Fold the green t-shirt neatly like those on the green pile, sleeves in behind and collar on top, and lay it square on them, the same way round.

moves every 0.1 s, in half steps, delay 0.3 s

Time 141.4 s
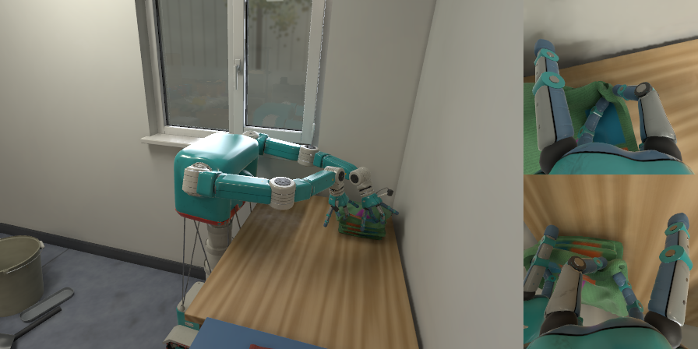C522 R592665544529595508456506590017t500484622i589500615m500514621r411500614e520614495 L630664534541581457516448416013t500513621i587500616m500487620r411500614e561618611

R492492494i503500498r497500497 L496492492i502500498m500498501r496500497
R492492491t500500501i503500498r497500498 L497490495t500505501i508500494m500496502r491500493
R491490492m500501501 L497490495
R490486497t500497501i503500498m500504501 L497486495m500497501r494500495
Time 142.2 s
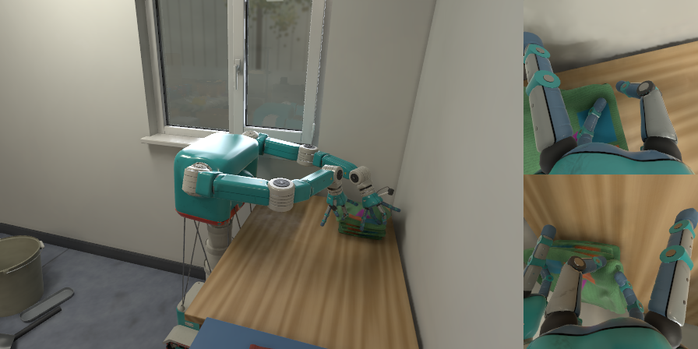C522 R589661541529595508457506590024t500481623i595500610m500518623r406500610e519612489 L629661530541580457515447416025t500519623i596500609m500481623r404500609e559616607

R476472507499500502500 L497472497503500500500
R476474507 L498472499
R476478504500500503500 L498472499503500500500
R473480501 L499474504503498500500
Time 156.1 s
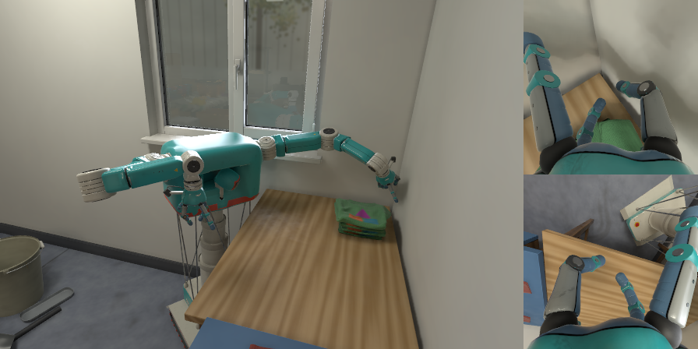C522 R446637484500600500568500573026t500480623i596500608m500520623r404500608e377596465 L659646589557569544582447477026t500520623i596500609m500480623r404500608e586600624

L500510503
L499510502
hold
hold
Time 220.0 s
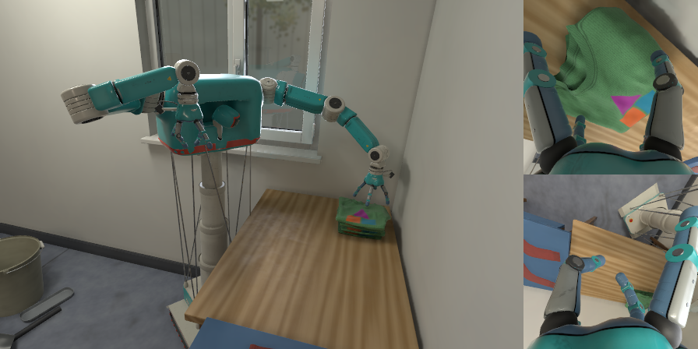C522 R446568484500600500568500573026t500480623i596500608m500520623r404500608e380536465 L629652565500600500588500453126t500572623i596500608m500427624r403500608e583559606

R499528502e501534498 Le505506512
R499530502e501536498 Le505506512
R500534503e501540498 L500496500e505508512
R499538502e503546500 L499496502500498500500e505510512
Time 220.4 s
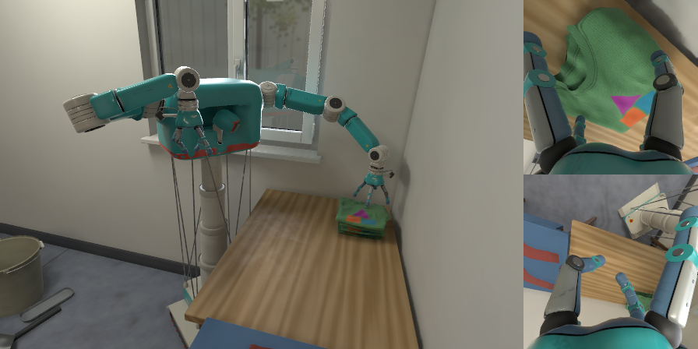C522 R446573484500600500568500573026t500480623i596500608m500520623r404500608e380543465 L629652565500600500588500452126t500572623i596500608m500427624r403500608e584559608

R499538502e501544498 L499496502e504510514
R499540502e500544500 Le504512511
R499540502e500546500 Le503516513
R499538502e501548498 Le501518514
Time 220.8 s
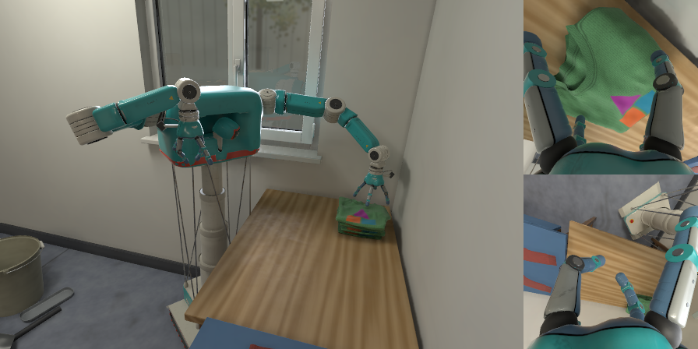C522 R446583484500600501568500573026t500480623i596500608m500520623r404500608e380554465 L629652565500600500588500453126t500572623i596500608m500427624r403500608e586562611

R499538502e501544498 Le501516511
R499536502e500538500 L500498500e501516506
R499534502e500540500 Le499516507
R499532502e501540498 Le498516512
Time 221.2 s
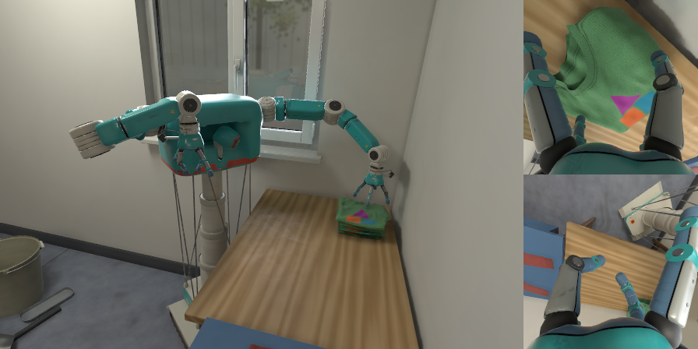C522 R446591484500600501568500573026t500480623i596500608m500520623r404500608e381562465 L629652565500600500588500453126t500572623i596500608m500427624r403500608e586564613

R499526502e501534498 Le500516510
R499522502e500528500 L499498502e499512507
R499520502e500522500 Le501512506
R499516502e500518500 Le500508503
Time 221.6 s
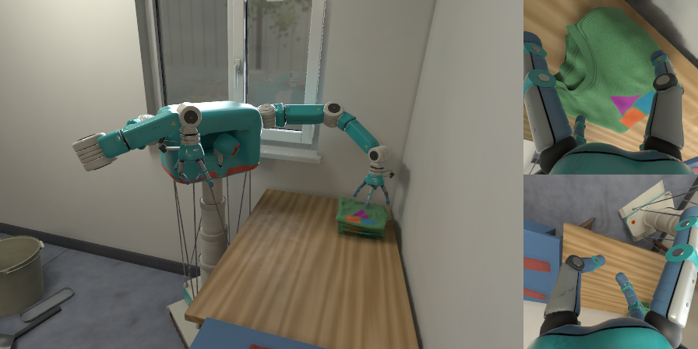C522 R446600484500600501568500573026t500480623i596500608m500520623r404500608e381571464 L629652565500600500588500453126t500572623i596500608m500427624r403500608e586568615

R499510502e500514500 Le500506500
Re501506498
R499498502
hold
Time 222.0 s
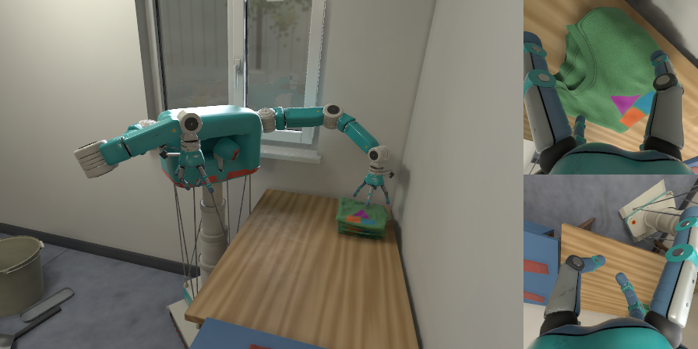C522 R446605484500600500568500573026t500480623i596500608m500520623r404500608e381576464 L629652566500600500588500453126t500572623i596500608m500427624r403500608e586570617

hold
L500500500
L503502500500498500500
L506504502499496502500
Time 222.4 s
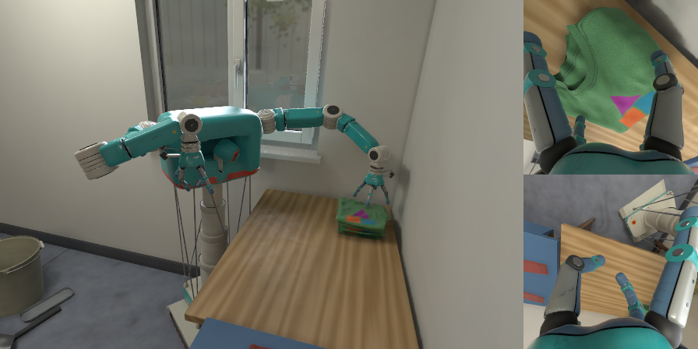C522 R446605484500600500568500573026t500480623i596500608m500520623r404500608e381576464 L629652566500600500588500453126t500572623i596500608m500427624r403500608e586570617

L510508503499494502500
L513512503499492502500
L516514503500488503500
L520518504499486504500
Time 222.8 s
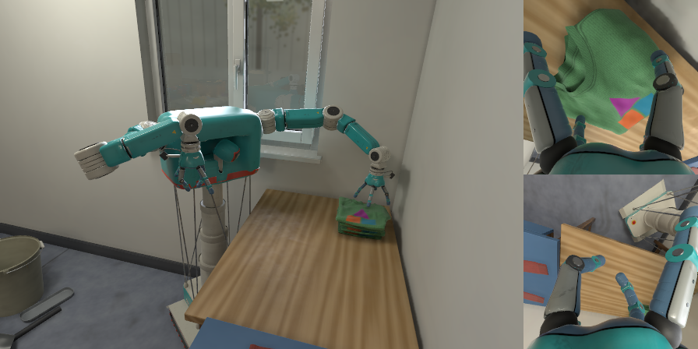C522 R446605484500600500568500573026t500480623i596500608m500520623r404500608e381576464 L630654566499600500590501455126t500572623i596500608m500427624r403500608e586572616

L523520503499486504500
L522518502499488504500
L519514502499488502500
L516512503499490502500
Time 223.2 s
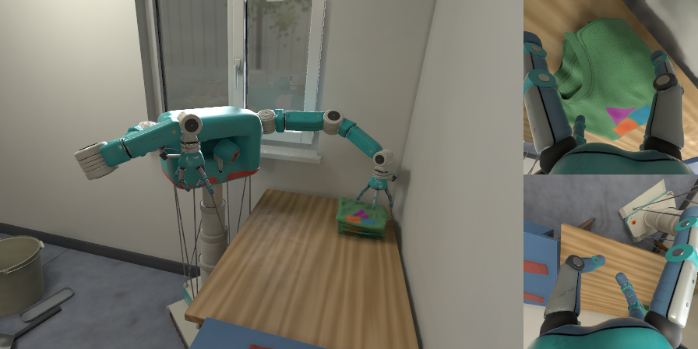C522 R446605484500600500568500573026t500480623i596500608m500520623r404500608e381576464 L634657566497600499593503463126t500572623i596500608m500427624r403500608e586576613

L512508502499492502500
L507506501
L503502503500498500500
hold
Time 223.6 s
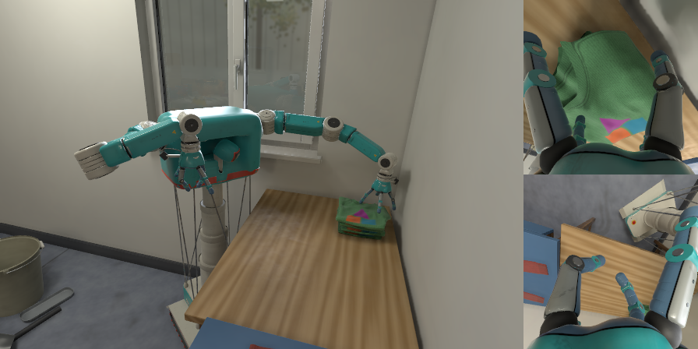C522 R446605484500600500568500573026t500480623i596500608m500520623r404500608e381576464 L638661566494600498596505472126t500572623i596500608m500427624r403500608e585583606

hold
hold
hold
L500496500
R499502502
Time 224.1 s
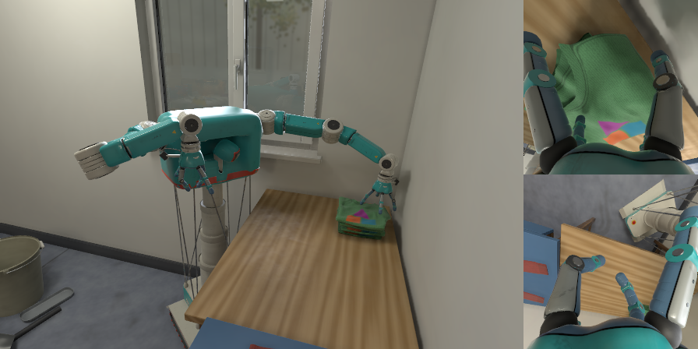C522 R446605484500600500568500573026t500480623i596500608m500520623r404500608e381576464 L639662566494600498596505473126t500572623i596500608m500427624r403500608e585584605

R499510502e501518498 Le502502501
R499520502e503528500 L499496502e504504508
R499526502e501532498 Le504508511
R499528502e501532498 Le504508511
R499532502e501538498 Le504512511
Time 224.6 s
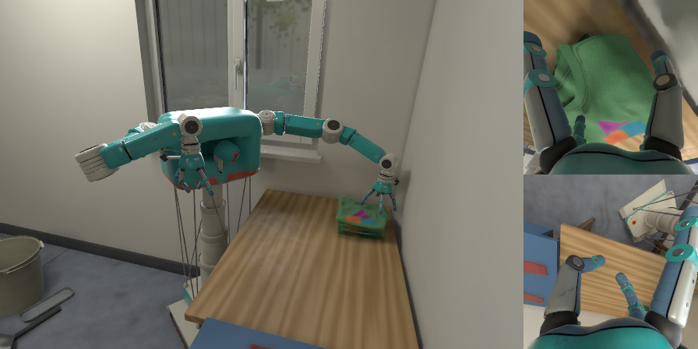C522 R446607484500600501568500573026t500480623i596500608m500520623r404500608e381578464 L639662566494600498596505473126t500572623i596500608m500427624r403500608e585585605

R499534502e501540498 Le504514511
R502532501e503540497 Le504512508
R500530503e501534498 Le502514507
R499526502e501530498 L499498502e501514506
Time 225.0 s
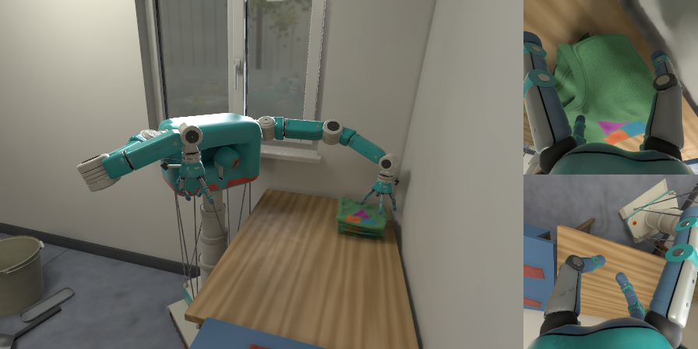C522 R446615484500600501568500573026t500480623i596500608m500520623r404500608e381586464 L639662566494600498596505473126t500572623i596500608m500427624r403500608e586587608

R499518502e498524499 Le501512506
R499510502e498514499
R499502502e500506500
hold
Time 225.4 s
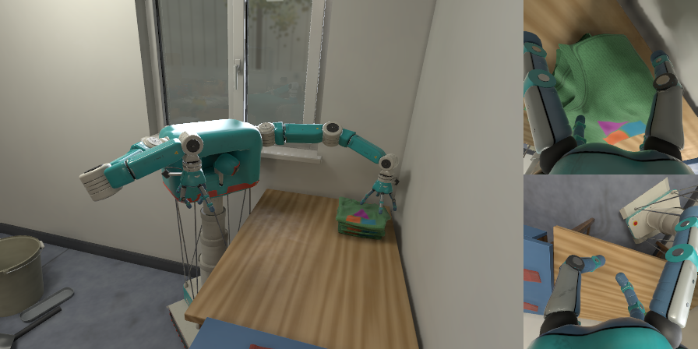C522 R446622484500600500568500573026t500480623i596500608m500520623r404500608e382593464 L639662566494600498596505472126t500572623i596500608m500427624r403500608e586589610

hold
hold
hold
Li502500498m500493496r496500496
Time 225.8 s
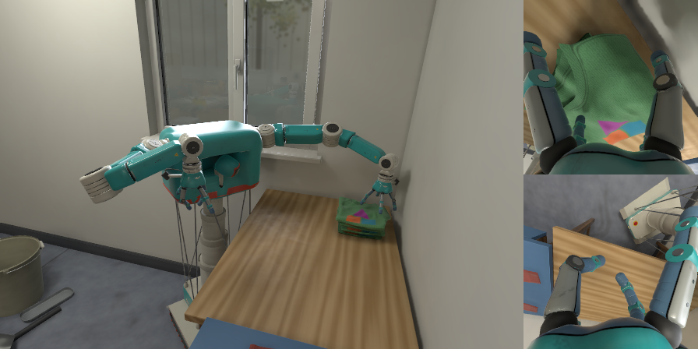C522 R446622484500600500568500573026t500480623i596500608m500520623r404500608e382595463 L639662566494600498596505473126t500572623i596500608m500427624r403500608e586590611

Lm500490495
Lm500488493
Lm500489493
Lm500491494
Lm500490493
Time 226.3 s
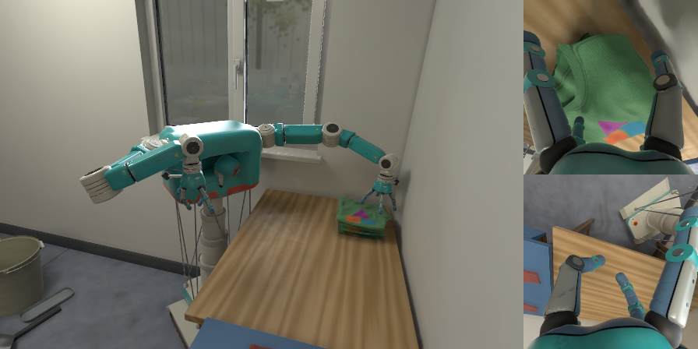C522 R446622484500600500568500573026t500480623i596500608m500520623r404500608e382595463 L639662566494600498596505472126t500572623i597500607m500422621r401500606e586590610

Lm500491493
hold
Lm500496496
Lm500496496
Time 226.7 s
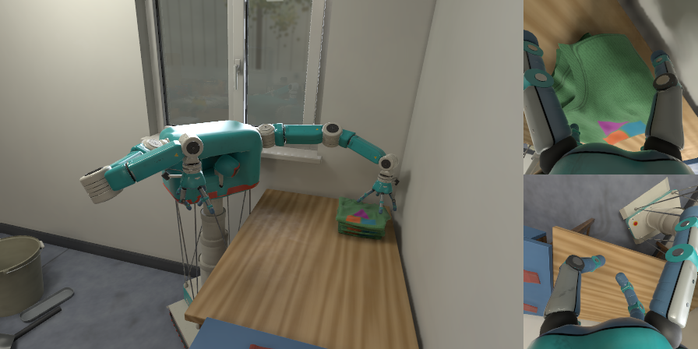C522 R446622484500600501568500573026t500480623i596500608m500520623r404500608e382595463 L639662566494600498596505472126t500573623i598500607m500408612r400500604e586590610

hold
Lm500496496
Lm500496496
L500500503499500502500m500496496
L501504506497500503500m500496496
L499506507495500503500m500496496
L501508508493500505500
L502512510493500505500m500498498
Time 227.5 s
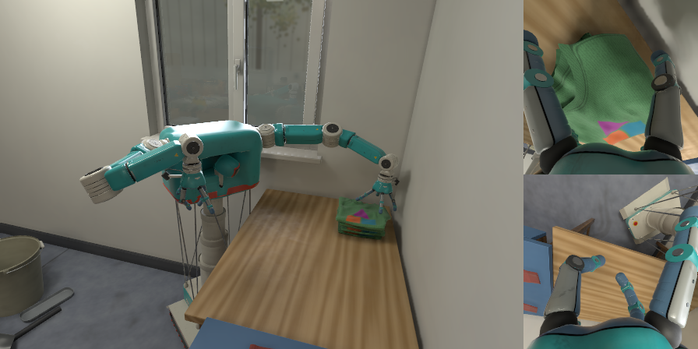C522 R446622484500600500568500573026t500480623i596500608m500520623r404500608e382595463 L639662566494600498596505472126t500573623i598500607m500403608r400500604e586591610

L501516508493500505500
L499518507493500505500
L499518504495500503500
L500518503497498503500
